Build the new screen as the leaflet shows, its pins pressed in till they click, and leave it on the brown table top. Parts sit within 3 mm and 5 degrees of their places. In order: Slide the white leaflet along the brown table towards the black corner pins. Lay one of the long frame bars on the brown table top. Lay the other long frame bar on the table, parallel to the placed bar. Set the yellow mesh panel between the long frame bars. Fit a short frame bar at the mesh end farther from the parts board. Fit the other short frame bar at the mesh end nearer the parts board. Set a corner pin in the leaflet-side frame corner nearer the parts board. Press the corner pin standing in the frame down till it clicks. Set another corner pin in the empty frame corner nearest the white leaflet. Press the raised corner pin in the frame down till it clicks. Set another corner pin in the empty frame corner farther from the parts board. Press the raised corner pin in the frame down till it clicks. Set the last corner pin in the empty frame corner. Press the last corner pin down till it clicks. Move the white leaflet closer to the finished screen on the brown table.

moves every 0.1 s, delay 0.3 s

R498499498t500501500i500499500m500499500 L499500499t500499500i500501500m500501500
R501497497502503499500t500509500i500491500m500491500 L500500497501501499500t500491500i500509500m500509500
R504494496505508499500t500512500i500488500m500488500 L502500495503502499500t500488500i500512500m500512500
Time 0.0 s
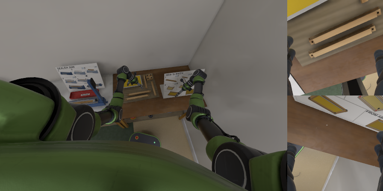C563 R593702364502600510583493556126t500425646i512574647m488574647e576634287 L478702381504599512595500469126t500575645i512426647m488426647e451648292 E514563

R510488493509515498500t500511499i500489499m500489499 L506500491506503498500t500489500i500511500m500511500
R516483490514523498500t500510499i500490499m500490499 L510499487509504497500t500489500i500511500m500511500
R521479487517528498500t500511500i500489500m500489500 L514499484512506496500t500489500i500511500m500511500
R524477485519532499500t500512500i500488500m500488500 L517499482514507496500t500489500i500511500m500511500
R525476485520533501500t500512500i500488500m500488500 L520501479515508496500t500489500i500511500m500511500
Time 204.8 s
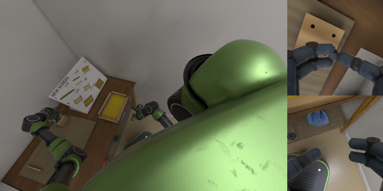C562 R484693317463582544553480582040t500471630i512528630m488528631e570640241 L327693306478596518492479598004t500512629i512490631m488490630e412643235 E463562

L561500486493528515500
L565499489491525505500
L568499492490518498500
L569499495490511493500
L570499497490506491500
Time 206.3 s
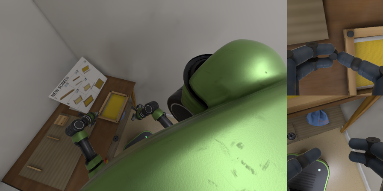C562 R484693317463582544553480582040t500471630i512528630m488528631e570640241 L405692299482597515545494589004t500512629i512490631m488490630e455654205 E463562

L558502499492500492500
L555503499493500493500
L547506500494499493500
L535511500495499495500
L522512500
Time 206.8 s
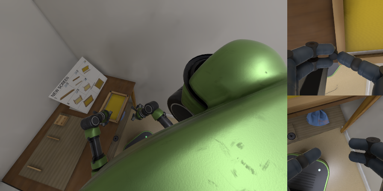C562 R484693317463582544553480582040t500471630i512528630m488528631e570640241 L434693299494600502545501589004t500512629i512490631m488490630e453653201 E463562

L511509500
hold
L501501499500500499500
hold
hold
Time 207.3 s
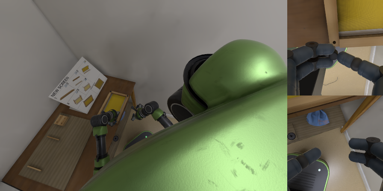C562 R484693317463582544553480582040t500471630i512528630m488528631e570640241 L444697299498600497544504590004t500512629i512490631m488490630e452654201 E463562

L500500500
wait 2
L500503500
L499507499
L499510499
L499510499
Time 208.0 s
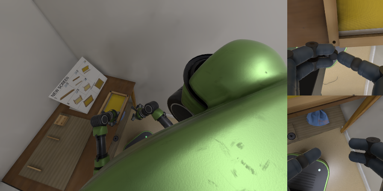C562 R484693317463582544553480582040t500471630i512528630m488528631e570640241 L444697299499600497544503590004t500512629i512490631m488490630e452654201 E463562

L500508500
L500505500
hold
hold
hold
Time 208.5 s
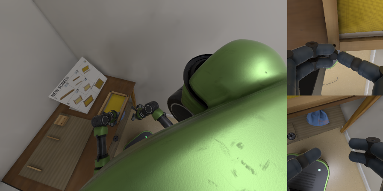C562 R484693317463582544553480582040t500471630i512528630m488528631e570640241 L444700299499600497544503590004t500512629i512490631m488490630e452653201 E463562

hold
hold
L499500499
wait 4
L501499500
L501500500
L501501500
L500503500
L500503499
L500504499
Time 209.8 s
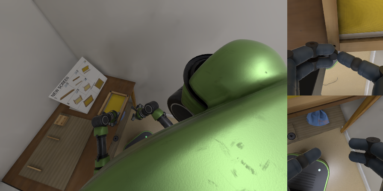C562 R484693317463582544553480582040t500471630i512528630m488528631e570640241 L444701299499600497544503590004t500512629i512490631m488490630e452653201 E463562

L500504499
hold
Li500503498
hold
hold
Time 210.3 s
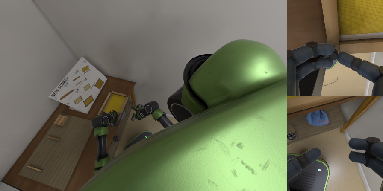C562 R484693317463582544553480582040t500471630i512528630m488528631e570640241 L444703299499600497544503590004t500512629i512490631m488490630e452653200 E463562

L502499500
hold
L503499499
L503500498
L503500498t500499500i500501499m500501500
